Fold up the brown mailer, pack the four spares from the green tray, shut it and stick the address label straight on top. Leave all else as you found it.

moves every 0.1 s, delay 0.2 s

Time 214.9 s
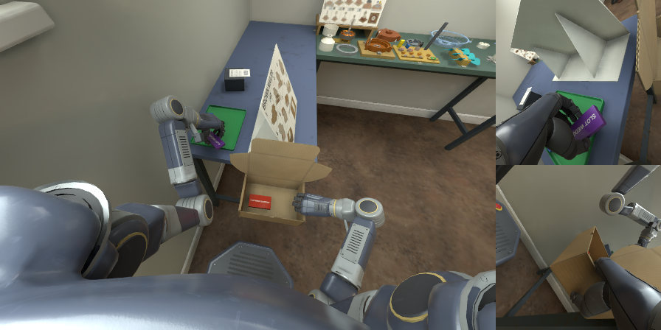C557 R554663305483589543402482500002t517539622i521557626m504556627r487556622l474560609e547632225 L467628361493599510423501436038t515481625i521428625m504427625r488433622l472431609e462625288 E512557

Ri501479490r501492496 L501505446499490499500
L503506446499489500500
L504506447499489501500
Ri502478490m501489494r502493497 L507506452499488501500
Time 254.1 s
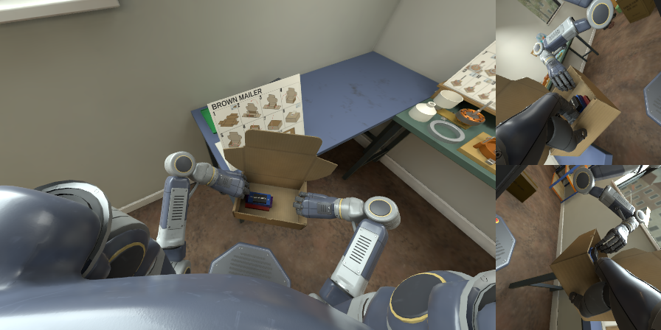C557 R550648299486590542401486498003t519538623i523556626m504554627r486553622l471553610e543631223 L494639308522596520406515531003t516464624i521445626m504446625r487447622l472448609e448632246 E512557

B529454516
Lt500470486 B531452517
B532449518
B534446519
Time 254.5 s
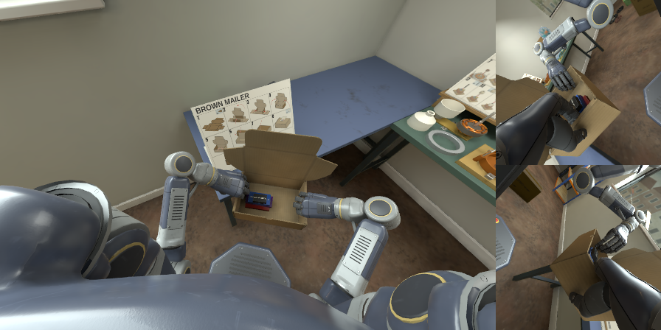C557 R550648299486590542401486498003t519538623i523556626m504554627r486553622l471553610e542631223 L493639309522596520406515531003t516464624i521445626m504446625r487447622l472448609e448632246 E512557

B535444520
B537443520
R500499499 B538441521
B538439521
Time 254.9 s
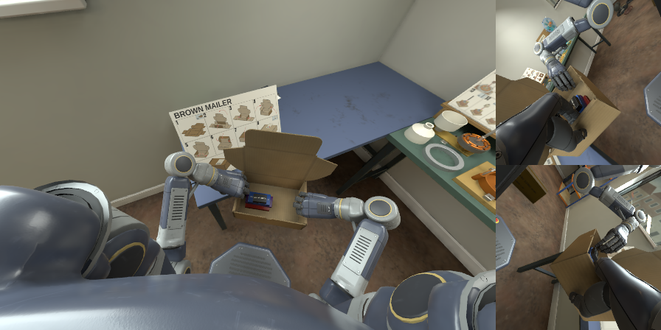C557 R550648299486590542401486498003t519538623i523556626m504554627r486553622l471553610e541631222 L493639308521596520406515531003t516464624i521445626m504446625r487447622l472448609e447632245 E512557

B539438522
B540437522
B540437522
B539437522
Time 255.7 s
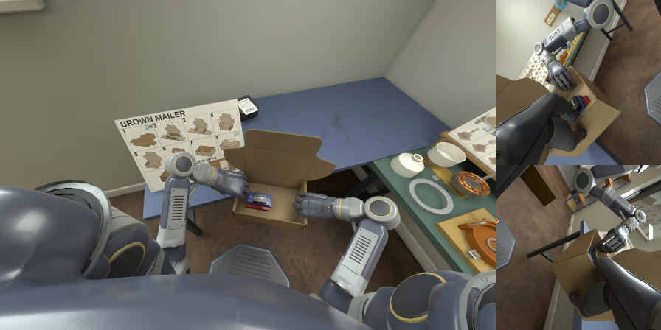C557 R550648299486590542401486498003t519538623i523556626m504554627r486553622l471553610e541631222 L493639308521596520406515531003t516464624i521445626m504446625r487447622l472448609e446632245 E512557

B537442521
B536444520
B534446519
B533448518
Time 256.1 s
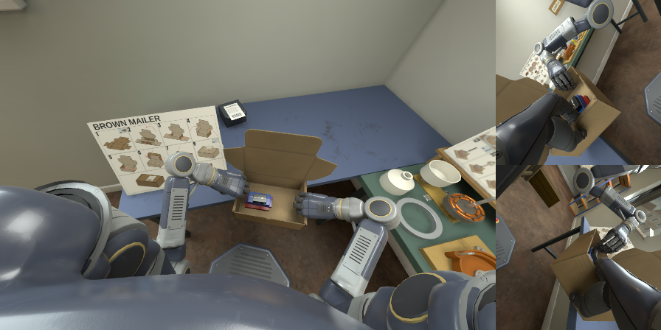C557 R550648299486590542401486498003t519538623i523556626m504554627r486553622l471553610e541631222 L493639308521596520406515531003t516464624i521445626m504446625r487447622l472448609e446632245 E512557

B531450517
B529453516
B527457515
B525461514
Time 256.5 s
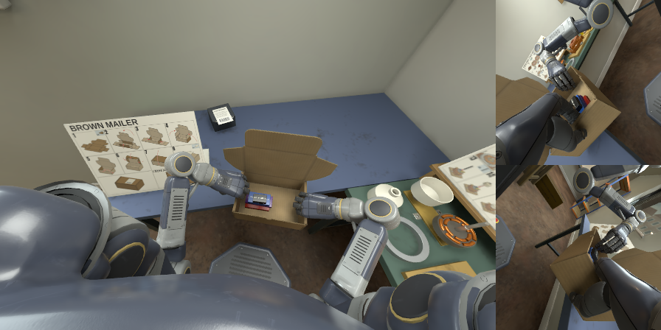C557 R550648299486590542401486498003t519538623i523556626m504554627r486553622l471553610e541631222 L493639308521596520406515531003t516464624i521445626m504446625r487447622l472448609e447632245 E512557

Lt499470486i499522489 B522464513
B520467511
B518471510
B515476508
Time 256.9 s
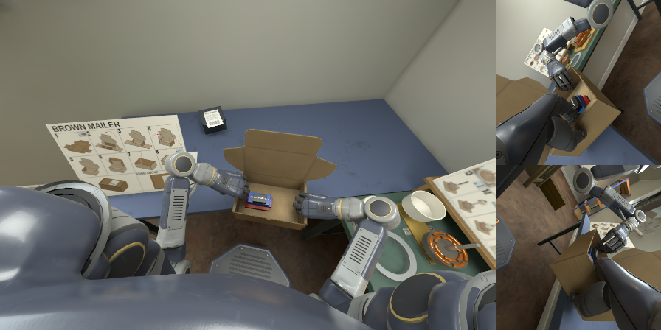C557 R550648299486590542401486498003t519538623i523556626m504554627r486553622l471553610e542631222 L493639308521596520406515531003t516464624i520445626m504446625r487447622l472448609e448632245 E512557

B512480507
B510484506
B507489504
B504494502
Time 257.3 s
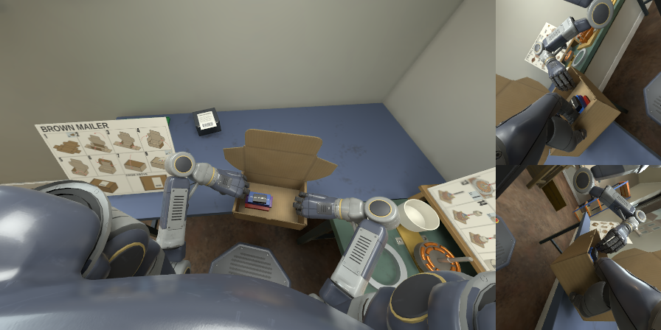C557 R550648299486590542401486498003t519538623i523556626m504554627r486553622l471553610e543631223 L493639308521596520406514531003t515464624i520446626m504446625r487447622l472448609e449632245 E512557

hold
hold
hold
hold
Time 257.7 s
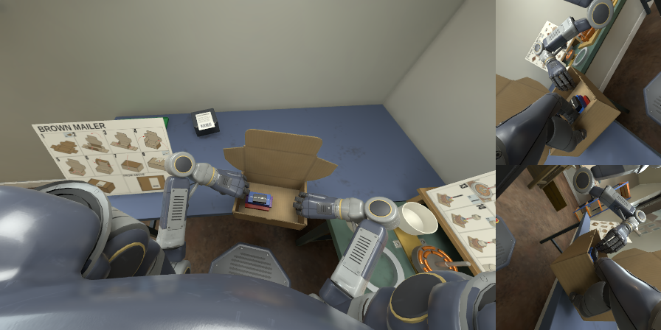C557 R550648299486590542401486498003t519538623i523556626m504554627r486553622l471553610e544631223 L493639308521596520406515531003t515464624i520446626m504446625r487447622l472448609e450632246 E512557

hold
R501500501500500500500 L501500501
R503500508 L503500507
R507499517501499501500 L506499515500499500500
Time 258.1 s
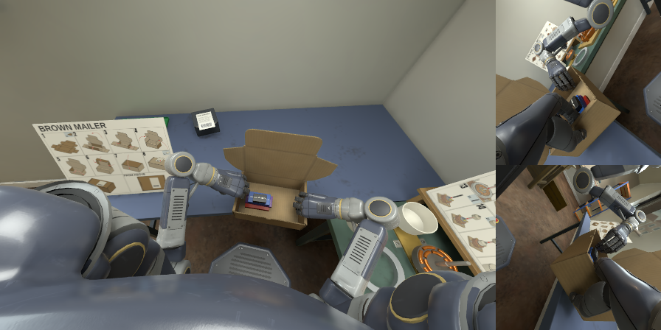C557 R550648299487590542401486498003t519538623i523556626m504554627r486553622l471553610e544631223 L493639308521596520406515531003t515464624i520446626m504446625r487447622l472448609e450632246 E512557

R511500528 L511500526500498500500
R514501536500499502500 L514500534l499500500
R515500540500498502500 L515500537500498500500
R515500540501498502500 L515500536501498500500
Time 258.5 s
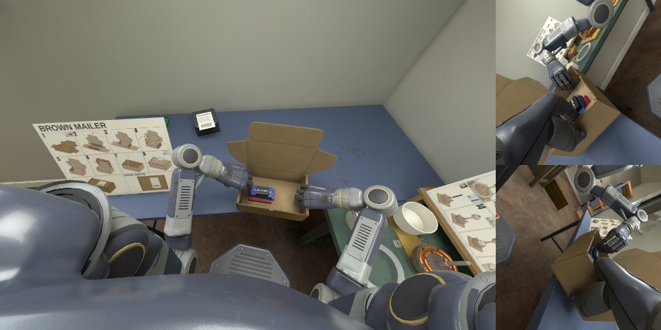C557 R554649308487590542401487497002t519538623i523557626m504555627r486553622l471553610e552632229 L497640317521596520405514529003t515464624i520446626m504446625r487447621l472448609e453633253 E512557

R515500539502498501500 L515500535501498500500t501469486i500522489l502501500
R514499538501498501500 L514499535501498500500
R514499538 L514500536501497500500
R514500539501499502500 L515500537
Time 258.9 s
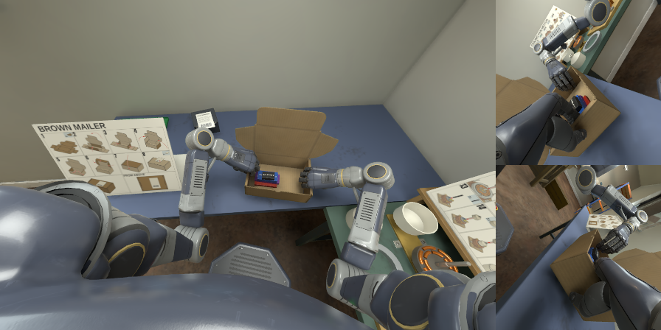C557 R561649326485590541401486493002t519538623i523557626m504555627r486553622l471553610e566631243 L503640333520596520405514527003t515465624i520446626m504446625r487447621l472448609e459631267 E512557

R515500539501498502500 L515500536500498500500l499501500
R515500539501498501500 L514500536500498500500
R514500539501498501500 L514500536501498499500m500505498
R514500538 L514501534501498499500
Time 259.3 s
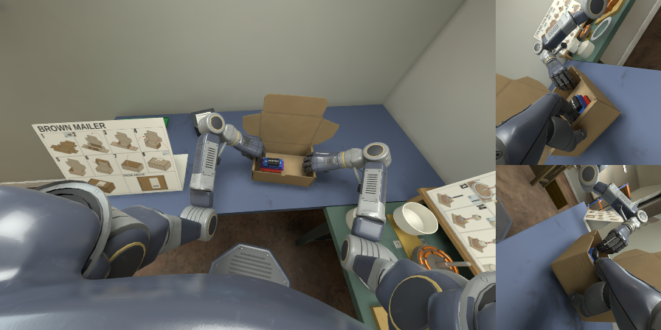C557 R567650343483590541401486491003t519538623i523557626m504554627r486553622l471553610e577625257 L510640349518596521404513524003t515465624i520446625m504446625r487447621l472448609e465627280 E512557

R512503532 L511504528501498500500
R509507524502499501500 L508508521
R506510514 L505511512
R503510506 L502510505l501502500
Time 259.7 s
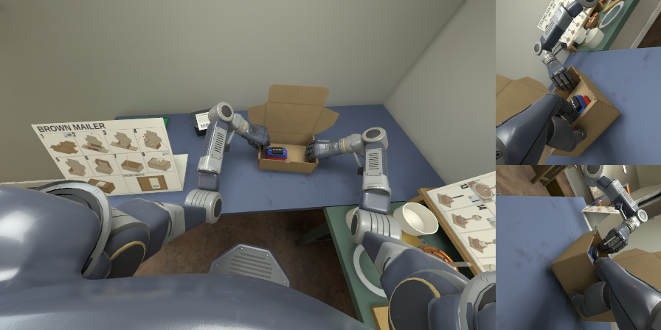C557 R573652359482590540402486489003t519538623i523556626m504554627r486553622l471553610e584615272 L515642363518596522403513522003t515465624i520446625m504446625r487447621l471449609e469621290 E512557

R501508501 L500507501
R500504499 L499504499
L499502499
Lr501505498l500500499
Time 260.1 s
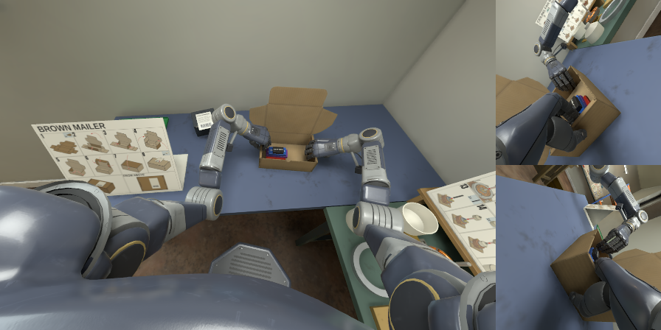C557 R574656362482589541402486488002t519538623i523557626m504555627r486553622l471553610e585612276 L517646366518596522403513522003t515465624i520446626m504446625r487447621l471449610e469620292 E512557

hold
hold
R500501499500500502500t498516494i498493498m500497499r501497499l501498499 L499503499l501502500
Rt501500500i500499500m500499500r500499500l500501500 L499504499
Rt500499500i500501500m500502500r500502500l500501500 L499505499
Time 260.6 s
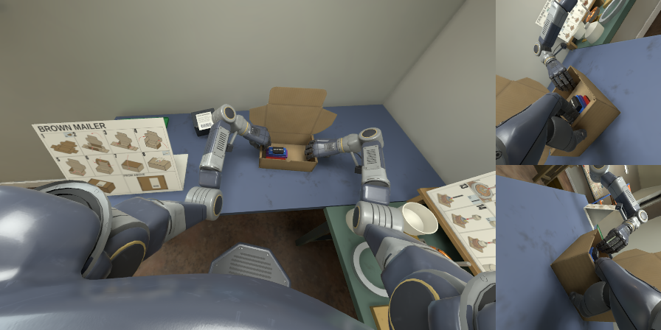C557 R574656363482589541402486488002t519538623i523557626m504555627r486553622l471553610e585611277 L517647367518596522403513521003t515465624i520446626m504446625r487447622l471449609e469620293 E512557

R499501499t500498500i501503500m500503500r500503500l500502500 L499506499
Rt499497499i500504499m500504499r500505500l500503500
R499499499500501500500t498492500i500509499m500511499r500511500l501510500
R499492499499503499500t497485501i499514499m500512499r501514500l501515500
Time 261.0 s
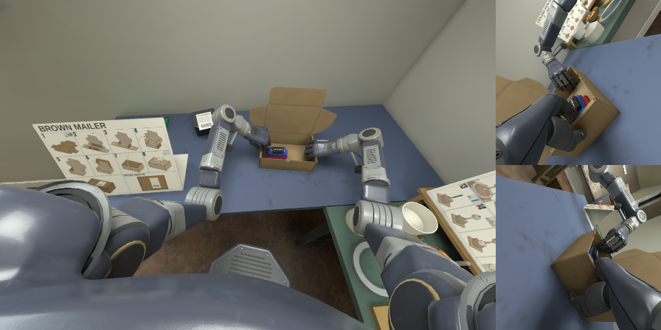C557 R574656363482589541402485488006t519536623i523558627m503556627r486554623l471554610e585611278 L517647367518596523403514522003t515465624i520446626m504446625r487447622l471449610e469620293 E512557

R499483499498506497500t497490501i498510499r501511499l501511500
R499473499496510495500t498496501i498504500l501508499
R498465499494511495500i499499500
R499460499493508498500i499498500m501500499
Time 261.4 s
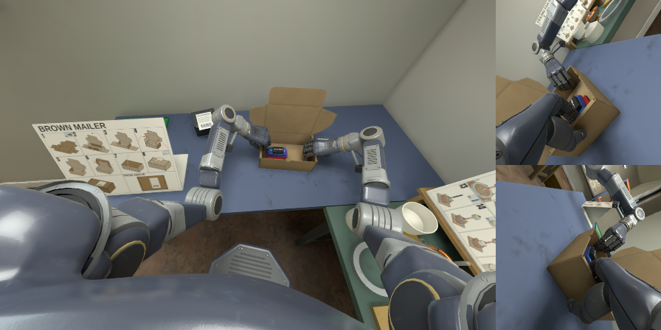C557 R574654363484590540401486492028t517525623i523569625m503567626r487567623l472566610e584613276 L517647367518596523403513522003t515465624i520446625m504446625r487447622l471449610e469620293 E512557

R499461497494505502500t499496500i500503500m501505499r500505500l500506500e508490507
R497468493496506507500t499487500i500512500m500513499r501512500l501510500
R496478489497509510500t499480500i500520500m500518500r501518500l501517500
R494484487498511513500t500475500i500525500m500522501r500522500l500520497
